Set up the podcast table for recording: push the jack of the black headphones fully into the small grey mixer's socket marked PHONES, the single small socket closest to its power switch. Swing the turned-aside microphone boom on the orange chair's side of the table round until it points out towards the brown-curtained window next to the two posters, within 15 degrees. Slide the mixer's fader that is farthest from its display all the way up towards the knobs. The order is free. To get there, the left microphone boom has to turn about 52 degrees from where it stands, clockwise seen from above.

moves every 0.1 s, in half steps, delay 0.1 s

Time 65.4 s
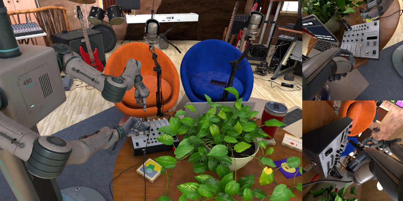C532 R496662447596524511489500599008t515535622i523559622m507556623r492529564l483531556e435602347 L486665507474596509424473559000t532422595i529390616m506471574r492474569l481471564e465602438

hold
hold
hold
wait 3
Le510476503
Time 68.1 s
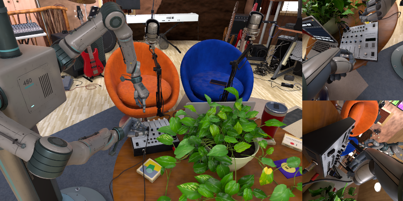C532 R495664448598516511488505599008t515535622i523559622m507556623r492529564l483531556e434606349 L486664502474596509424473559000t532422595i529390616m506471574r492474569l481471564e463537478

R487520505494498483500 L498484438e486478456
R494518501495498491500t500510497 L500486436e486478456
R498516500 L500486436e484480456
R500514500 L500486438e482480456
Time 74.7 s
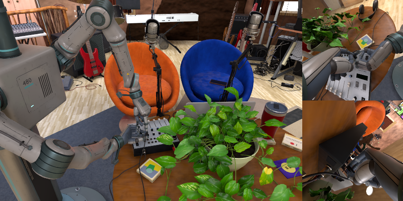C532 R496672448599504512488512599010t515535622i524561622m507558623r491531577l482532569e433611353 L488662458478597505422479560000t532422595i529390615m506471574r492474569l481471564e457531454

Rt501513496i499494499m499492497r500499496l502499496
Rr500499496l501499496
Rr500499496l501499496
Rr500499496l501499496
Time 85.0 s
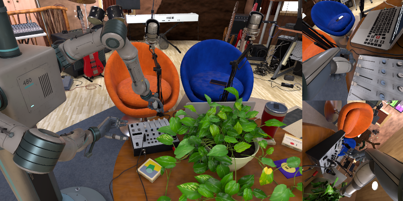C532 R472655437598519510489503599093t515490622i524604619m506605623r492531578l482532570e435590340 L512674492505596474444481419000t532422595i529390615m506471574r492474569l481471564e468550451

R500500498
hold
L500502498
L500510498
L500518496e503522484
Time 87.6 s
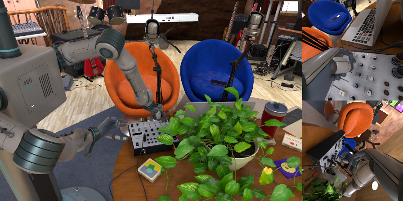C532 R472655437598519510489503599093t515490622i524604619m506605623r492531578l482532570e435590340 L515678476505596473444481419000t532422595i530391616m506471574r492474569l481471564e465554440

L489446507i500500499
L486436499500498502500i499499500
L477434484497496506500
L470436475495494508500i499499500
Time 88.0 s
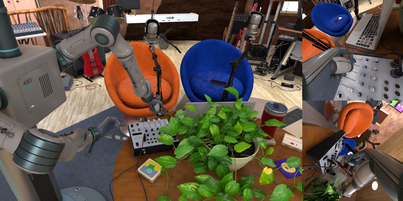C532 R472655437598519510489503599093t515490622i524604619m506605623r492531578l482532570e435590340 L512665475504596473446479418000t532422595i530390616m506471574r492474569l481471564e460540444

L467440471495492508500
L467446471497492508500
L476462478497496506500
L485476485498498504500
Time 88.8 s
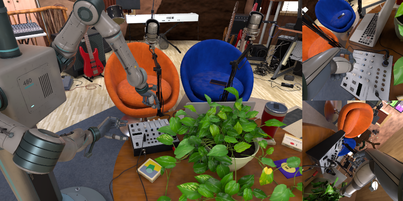C532 R472655437598519510489503599093t515490622i524604619m506605623r492531578l482532570e435590340 L504652469501595470452474416000t532422595i529390616m506471574r492474569l481471564e449526448

hold
hold
hold
hold
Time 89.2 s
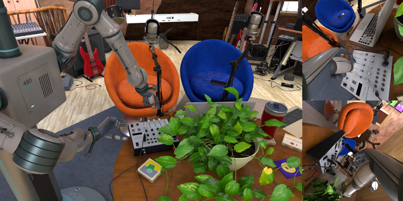C532 R472655437598519510489503599093t515490622i524604619m506605623r492531578l482532570e435590340 L504652469500595470452474416000t532422595i529390616m506471574r492474569l481471564e449526449

hold
hold
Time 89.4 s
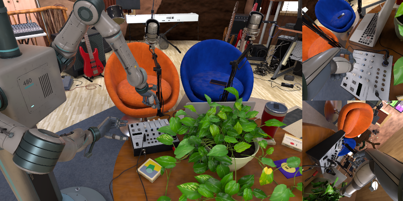C532 R472655437598519510489503599093t515490622i524604619m506605623r492531578l482532570e435590340 L504652469500595470452474416000t532422595i529390616m506471574r492474569l481471564e449526449

hold
hold
hold
hold
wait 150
done
